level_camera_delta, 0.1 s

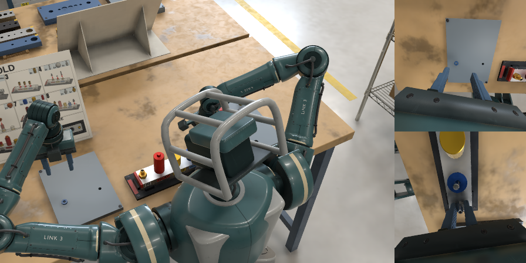R 65 1082 983, 0 100 0, -60 0 80, 18. L -352 993 814, 0 100 1, 95 0 30, 50. Base. Camera 1138, 2 72 70, 100 -3 0

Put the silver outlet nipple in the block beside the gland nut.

R501501502501502500512 L500500501 B500500500
